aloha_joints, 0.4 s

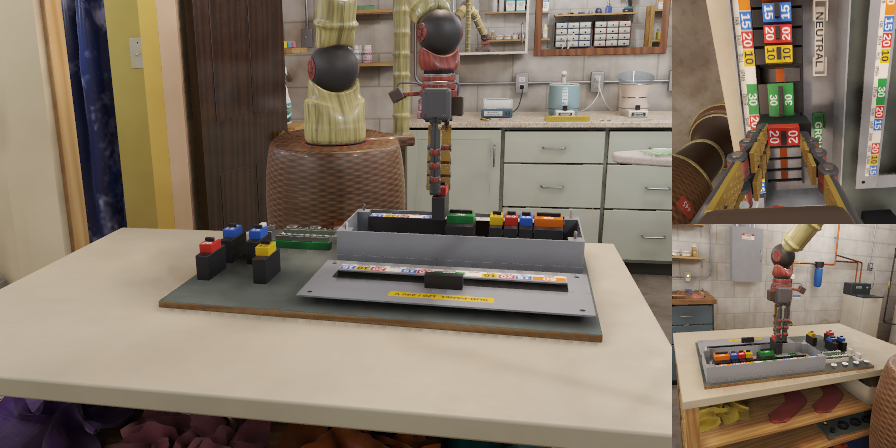R joints -14 12 30 95 -2 41 -52, 562 128 146, 2 -1 -100, 92 -39 2, 39. Torso joints 277. Camera 1852 -234 410, -96 12 -25, 13 99 -3
[-0.244, 0.214, 0.525, 1.666, -0.028, 0.717, -0.907, 0.29, 0.277]

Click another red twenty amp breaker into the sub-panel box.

[-0.252, 0.251, 0.566, 1.669, -0.051, 0.626, -0.880, 0.23, 0.277]
